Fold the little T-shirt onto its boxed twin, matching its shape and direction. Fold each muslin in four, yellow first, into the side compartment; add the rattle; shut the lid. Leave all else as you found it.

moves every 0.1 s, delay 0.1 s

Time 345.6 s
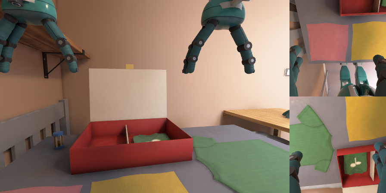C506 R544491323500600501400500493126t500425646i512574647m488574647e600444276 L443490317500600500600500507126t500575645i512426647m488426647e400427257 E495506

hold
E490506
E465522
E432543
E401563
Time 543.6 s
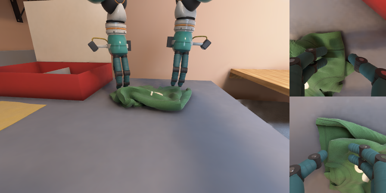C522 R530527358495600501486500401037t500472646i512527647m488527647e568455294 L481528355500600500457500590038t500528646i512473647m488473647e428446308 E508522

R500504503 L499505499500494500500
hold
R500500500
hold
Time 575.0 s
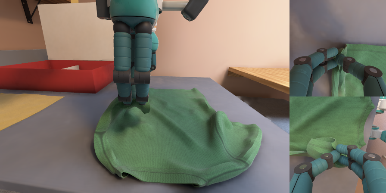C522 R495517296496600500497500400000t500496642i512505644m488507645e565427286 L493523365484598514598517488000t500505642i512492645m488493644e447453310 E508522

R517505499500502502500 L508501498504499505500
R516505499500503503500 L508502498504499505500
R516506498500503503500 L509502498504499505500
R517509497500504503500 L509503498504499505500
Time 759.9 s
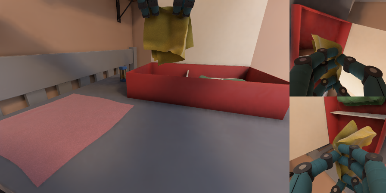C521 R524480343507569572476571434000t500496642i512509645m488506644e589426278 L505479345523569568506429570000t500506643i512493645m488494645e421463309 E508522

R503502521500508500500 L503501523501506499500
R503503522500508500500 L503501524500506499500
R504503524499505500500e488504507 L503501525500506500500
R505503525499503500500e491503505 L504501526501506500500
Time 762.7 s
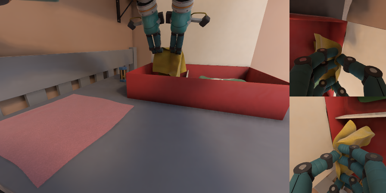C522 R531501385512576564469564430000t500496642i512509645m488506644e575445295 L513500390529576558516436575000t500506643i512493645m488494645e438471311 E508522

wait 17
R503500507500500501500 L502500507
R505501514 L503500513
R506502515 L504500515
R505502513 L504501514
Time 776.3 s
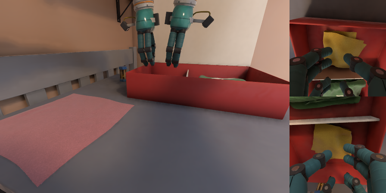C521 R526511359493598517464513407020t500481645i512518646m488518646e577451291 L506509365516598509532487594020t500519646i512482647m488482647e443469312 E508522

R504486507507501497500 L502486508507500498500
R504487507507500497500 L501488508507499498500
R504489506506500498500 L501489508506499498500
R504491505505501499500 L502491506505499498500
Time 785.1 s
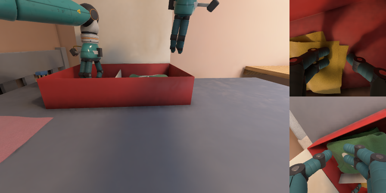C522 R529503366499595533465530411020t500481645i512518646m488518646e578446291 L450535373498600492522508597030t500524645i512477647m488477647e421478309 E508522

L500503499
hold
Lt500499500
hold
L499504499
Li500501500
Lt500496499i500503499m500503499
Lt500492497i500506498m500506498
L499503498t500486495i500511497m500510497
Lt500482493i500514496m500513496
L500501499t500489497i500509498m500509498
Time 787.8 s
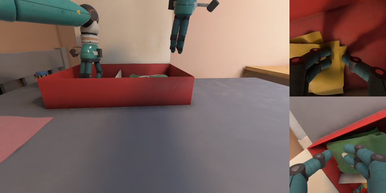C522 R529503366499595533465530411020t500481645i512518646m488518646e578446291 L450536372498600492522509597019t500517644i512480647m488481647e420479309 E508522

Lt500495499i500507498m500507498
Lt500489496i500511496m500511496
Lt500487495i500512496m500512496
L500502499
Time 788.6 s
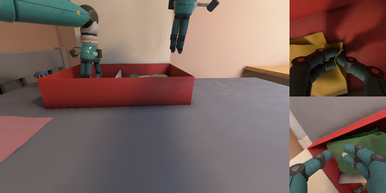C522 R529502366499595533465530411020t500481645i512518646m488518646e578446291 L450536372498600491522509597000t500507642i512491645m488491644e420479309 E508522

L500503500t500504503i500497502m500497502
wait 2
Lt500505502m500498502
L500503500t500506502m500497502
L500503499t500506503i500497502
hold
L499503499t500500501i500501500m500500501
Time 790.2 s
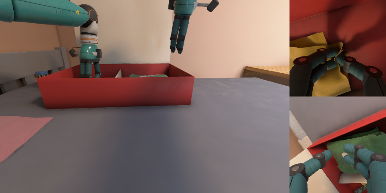C522 R529502366499595533465530411020t500481645i512518646m488518646e578446291 L449536371498600491522509597000t500506643i512493645m488494644e419479308 E508522

hold
hold
Li500514493
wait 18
R495499499500499500500t500495500i500504500m500505500 L499500499500500500500
R490497497500498500500t500487500i500513500m500513500 L499496498501499499500
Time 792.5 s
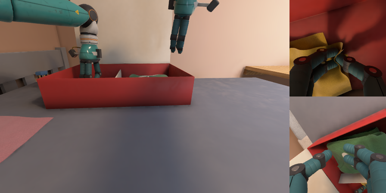C522 R528502366499595533465530411021t500480645i512519646m488519646e578446291 L449536371498600491522509597000t500505643i512493645m488494644e418479308 E508522

R485495495501496500500t500486500i500514500m500514500 L499492497502498499500
R484494494501496500500 L498490496502498499500
R482495494501496500500t500495500 L498489495502498498500
R481495494501495500500 L498489495502497498500
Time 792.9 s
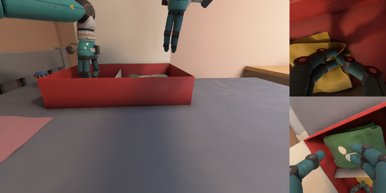C522 R520500363497594534471532410049t500466646i512532646m488532646e575445291 L449531369501600495519505598000t500505643i512493645m488494645e413478307 E508522

R479494494501495500500m500501500 L498488493502497498500
R478494494501495500500 L498487492502497498500
R476494493501494500500 L497487491503496498500
R475494493501494500500 L498487490503496498500
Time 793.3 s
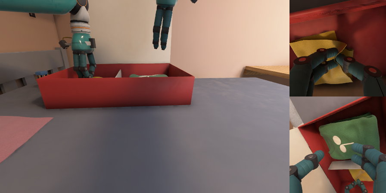C522 R510497360494593535479533408049t500466646i512533646m488533646e571443292 L448526365503600499514500599000t500505643i512493645m488494645e406476304 E508522

R474495493501494500500 L497487488502496498500
R474496493501494500500 L497487488502496498500
R473496494501495500500 L497488488503495498500
R473495494501495500500 L497488488503495498500
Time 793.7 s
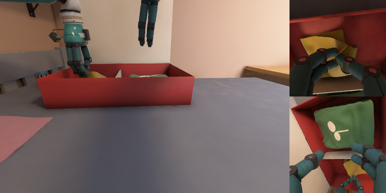C522 R500495358492593536486534407049t500466646i512533646m488533646e564442292 L447521361506600503508496600000t500505643i512493645m488494644e399474300 E508522

R474496494501495500500 L497489487503496498500
R474497494501495500500 L497489487502496499500
R475497495501495500500 L497490488502495499500
R475497495501495500500 L497490489502495498500
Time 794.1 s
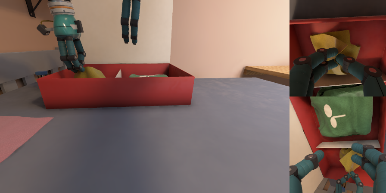C522 R489494356489593536493536407049t500466646i512533646m488533646e557442293 L445516355507599508501492600000t500505643i512493645m488494644e392472296 E508522

R477498496500496500500 L498491490502496498500
R479498496500496500500 L498491491502497499500
R481498496501496500500 L498492492502497499500
R482499497501496500500 L499493493502497499500
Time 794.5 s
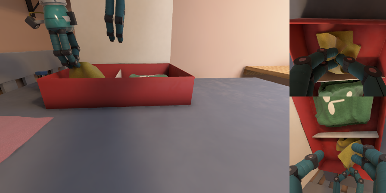C522 R479493354488592536499536407049t500466646i512533646m488533646e549442292 L444513351509599512495488599000t500505643i512493645m488495644e388470292 E508522

R484499498501497500500 L499493495502497499500
R487499498500498500500 L500494497501497499500
R492499498 L500497498
hold
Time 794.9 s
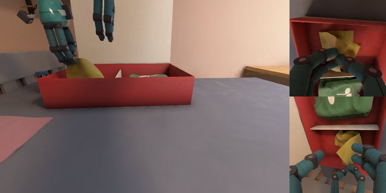C522 R474492353487592536502537407049t500466646i512533646m488533646e544443292 L444510350509599514491487599000t500505643i512493645m488495644e386469291 E508522

L500500500
hold
hold
hold
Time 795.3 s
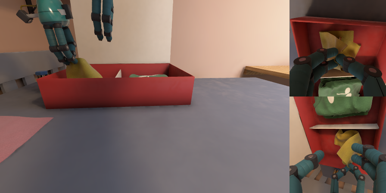C522 R474492353486592536502537407049t500466646i512533646m488533646e544443292 L444510350509599514491487599000t500505643i512493645m488495644e386469291 E508522

hold
hold
hold
R500502501500499501500 L500500500501503500500
R500503501500499503500 L499499500502507500500
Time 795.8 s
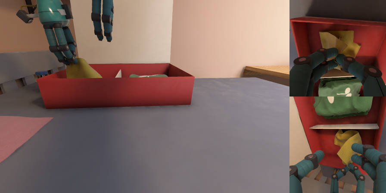C522 R474492353486592536502537407049t500466646i512533646m488533646e545443292 L444510350509599514492487599000t500505643i512493645m488495644e386469291 E508522

R500504500499500503500 L499499500502510500500
R500505500499500503500 L500499500502511501500
R500506500499500504500 L499499500502512501500
R500506500499500504500 L499499501502513500500
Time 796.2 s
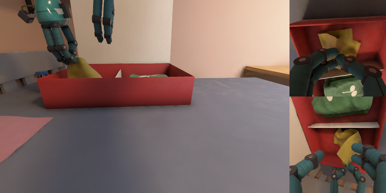C522 R473494353482592535501536407049t500466646i512533646m488533646e548445293 L444510350511598516507484598000t500505643i512493645m488495644e385469290 E508522

R500506500499499505500 L499499501502514500500
R500507500498499505500 L499499501502515501500
R500508500498500505500 L499498500503516501500
R500507500499500505500 L499498500503516500500
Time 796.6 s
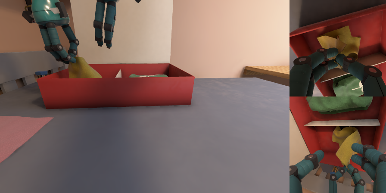C522 R473497353475591533499534406049t500466646i512533646m488533646e551448294 L444509350513598516528481594000t500505643i512493645m488494644e384469289 E508522

R500507500499499505500 L499499501503516500500
R500507500498499505500 L499499501502516501500
R500507501498500504500 L499499501502515501500
R500507501499500504500 L499498501502514500500
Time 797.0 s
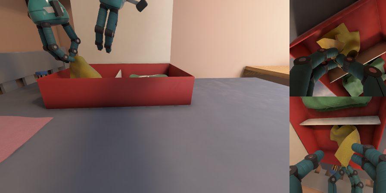C522 R473501353468590530497531405049t500466646i512533646m488533646e555451295 L443509351517597516552477582000t500505643i512493645m488495644e383469288 E508522

R499506500499500504500 L499499500502512500500
R500505500499500504500 L499499500502511500500
R500505500499499503500 L500499500502510501500
R500504500499499502500 L500499501502508501500
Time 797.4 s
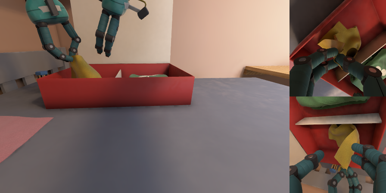C522 R473503353463588529496530405049t500466646i512533646m488533646e557454295 L443508351519597516565475572000t500505643i512493645m488495644e383469288 E508522

L500500500501505500500
R500501500500500501500
R500500500
hold
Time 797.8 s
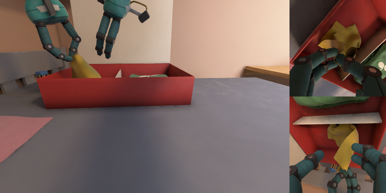C522 R473504353461588528496529404049t500466646i512533646m488533646e558454295 L443508351520597516569475568000t500505643i512493645m488495644e383469287 E508522

hold
hold
R502499500501501500500 L501498501501497500500
R504498501502501500500 L502496501501495500500
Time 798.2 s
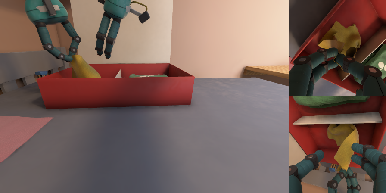C522 R473503353462588530495530405049t500466646i512533646m488533646e558454295 L443508351519597517567474570000t500505643i512493645m488495644e383469287 E508522

R506497501502501499500 L504495501502494499500
R506497501502501499500 L504495502503493499500t500483491
R506497501503501500500 L504494503503492499500
R507496502504502500500 L504492503503491499500
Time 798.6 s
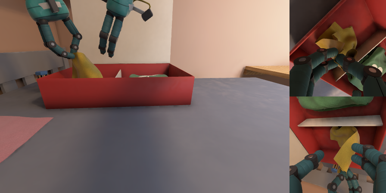C522 R476502354463586534494534406049t500466646i512533646m488533646e561453295 L445505352518596523558471576000t500505643i512492645m488494645e383468288 E508522

R508495503504502499500 L505491503503491499500i500515493
R507495503504502499500 L505491504503490499500t500483490
R507495503504502500500 L505490504504489499500
R507494503504501500500 L505490505504489499500m500513493
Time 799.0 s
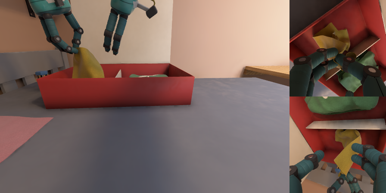C522 R479500355464584540491540409049t500466646i512533646m488533646e564451295 L447501354516594531545466582000t500505643i512492645m488494645e384467288 E508522

R507493503504502499500e506490497 L504489505504489499500
R506493504504502499500 L504488506504488499500
R505493504505502499500 L504488506504488498500m500513494
R505493505505502499500 L504488507505489497500
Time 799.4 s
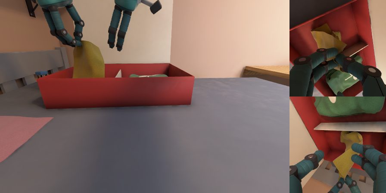C522 R482497357467582547489546412049t500466646i512533646m488533646e566447294 L449496356512591539529460587000t500505643i512492645m488494645e385466290 E508522

R505492505505502500500 L503487508506489497500
R504492505505502500500 L502487509507489497500
R504492505504502499500 L502487509507489497500
R503492506504501499500 L503486510506490496500
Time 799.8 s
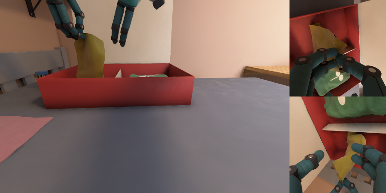C522 R484493359468579552488551415049t500466646i512533646m488533646e567445293 L449491360509587548515451586000t500505643i512492645m488495645e386465291 E508522

R503492507505501499500 L503485510506490496500
R503493506505502500500 L502486509506490497500
R503492506504502500500 L501486508506491497500
R502492507504502500500 L501485507506492497500
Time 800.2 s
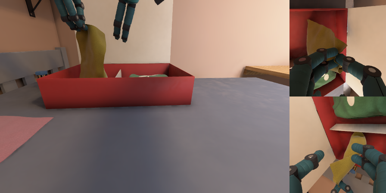C522 R485490362470576558486557419049t500466646i512533646m488533646e568443292 L450484364506582557500443582000t500505643i512492645m488495645e388464293 E508522

R501492507504501499500 L501485506507493497500
R501493506504501499500 L500485505508495497500
R501493505503501500500 L500485504508496498500
R501494504503501500500 L500485503507496498500
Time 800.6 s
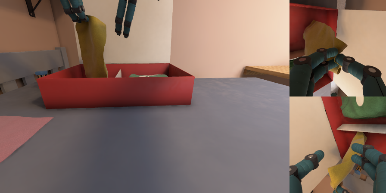C522 R485486365472572563485561422049t500466646i512533646m488533646e567442292 L450477367504575567490434575000t500505643i512492645m488495645e389463293 E508522

R501494505503501500500 L500486503506496498500
R500496504502501500500 L499488502505497499500e498495498
R499498502 Le498496498
R500499501 L500498500
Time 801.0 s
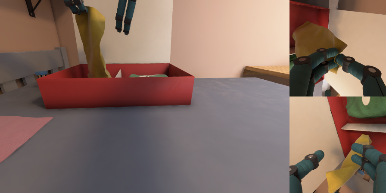C522 R485485366472571565484563424049t500466646i512533646m488533646e567442292 L450473367503571571486430570000t500505643i512492645m488495645e388461292 E508522

hold
hold
hold
hold
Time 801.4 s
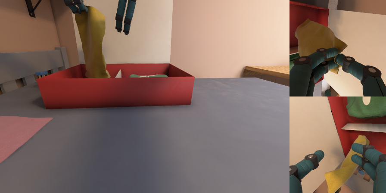C522 R486485366472571565484563424049t500466646i512533646m488533646e567442292 L450473367503571571487430570000t500505643i512492645m488495645e388461293 E508522

hold
hold
hold
hold
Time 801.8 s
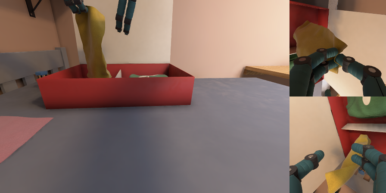C522 R486485366472571565484563424049t500466646i512533646m488533646e567442292 L450473367503571571487430570000t500505643i512492645m488495645e389461293 E508522

hold
hold
hold
hold
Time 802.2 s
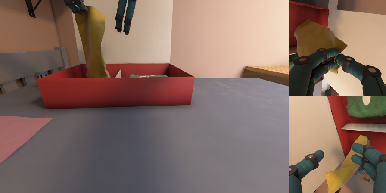C522 R486485366472571565484563424049t500466646i512533646m488533646e567442292 L450473367503571571487430570000t500505643i512492645m488495645e389461293 E508522

hold
hold
hold
hold
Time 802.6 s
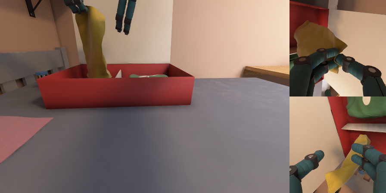C522 R486485366472571565484563424049t500466646i512533646m488533646e567442292 L450473367503571571487430570000t500505643i512492645m488495645e389461293 E508522

hold
hold
hold
hold
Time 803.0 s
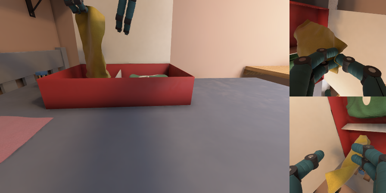C522 R486485366472571565484563424049t500466646i512533646m488533646e567442292 L450473367503571571487430570000t500505643i512492645m488495645e388461293 E508522

hold
hold
hold
hold
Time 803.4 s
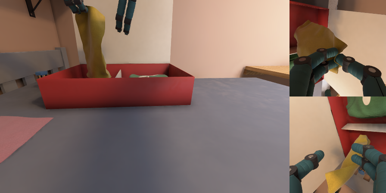C522 R486485366472571565484563424049t500466646i512533646m488533646e567442292 L450473367503571571487430570000t500505643i512492645m488495645e388461293 E508522

hold
hold
hold
hold
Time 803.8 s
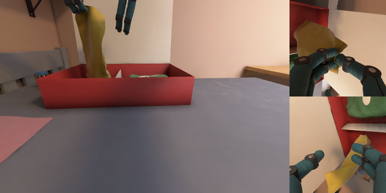C522 R486485366472571565484563424049t500466646i512533646m488533646e567442292 L450473367503571571487430570000t500505643i512492645m488495645e388461293 E508522

hold
hold
hold
R501500500 L501500501
R504500500 L504500501 B500501502
